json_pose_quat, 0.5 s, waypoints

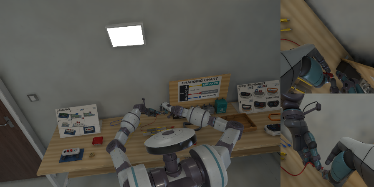R 892 -228 967, 48 18 -86, 83 21 51, 8, tips 21 38 153, 24 78 155, 9 55 92. L 894 -192 949, -19 -93 -30, -51 -17 84, 0, tips 16 -46 153, 26 -70 155, 9 -56 79. Base. Camera -444 216 2186, 81 -15 -57, -26 -96 -12
{"right": {"position": [0.892, -0.228, 0.967], "rotation": [0.142, 0.585, 0.766, 0.225], "gripper": 0.008, "thumb": [0.021, 0.038, 0.153], "index": [0.024, 0.078, 0.155], "middle": [0.009, 0.055, 0.092]}, "left": {"position": [0.894, -0.192, 0.949], "rotation": [0.584, 0.761, -0.271, 0.082], "gripper": 0.000, "thumb": [0.016, -0.046, 0.153], "index": [0.026, -0.070, 0.155], "middle": [0.009, -0.056, 0.079]}, "base": [0.000, 0.000, 0.000]}

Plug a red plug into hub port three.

{"right": {"position": [0.891, -0.256, 0.987]}, "left": {"position": [0.894, -0.192, 0.950], "thumb": [0.025, -0.074, 0.141], "index": [0.029, -0.043, 0.142]}}
